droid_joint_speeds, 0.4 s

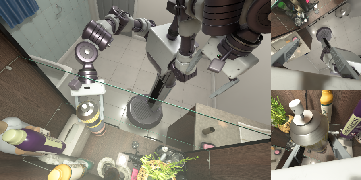R joints 122 -13 -99 43 -39 34 108, 628 276 186, 29 76 -59, 93 -36 0, 64. L joints 166 -18 116 85 -56 115 63, 261 363 323, 0 0 -100, 0 -100 0, 104. Torso joints 854. Camera 591 450 631, -31 -41 -86, -88 47 10

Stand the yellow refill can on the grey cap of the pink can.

[-0.03, 0.02, 0.03, 0.07, 0.00, -0.07, 0.00, 0.50, 0.00, 0.00, 0.00, 0.00, 0.00, 0.00, 0.00, 0.00, 0.000]
